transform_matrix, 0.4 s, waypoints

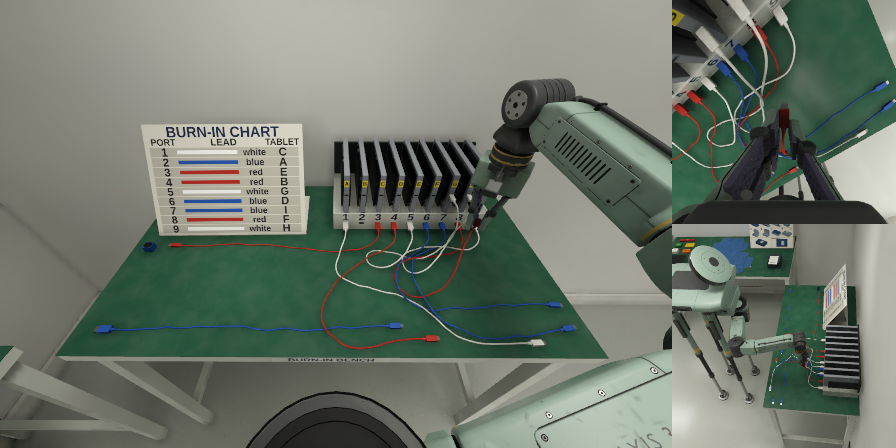R 662 -308 961, -1 0 -100, -62 -79 0, 11. Base. Head 0 43. Camera 238 0 1353, 73 0 -69, 0 -100 0
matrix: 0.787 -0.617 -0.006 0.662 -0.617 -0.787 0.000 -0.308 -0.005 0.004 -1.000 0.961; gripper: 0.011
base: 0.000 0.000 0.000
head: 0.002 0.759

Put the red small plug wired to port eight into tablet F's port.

matrix: 0.982 -0.191 -0.007 0.700 -0.191 -0.982 -0.003 -0.272 -0.006 0.004 -1.000 0.963; gripper: 0.000
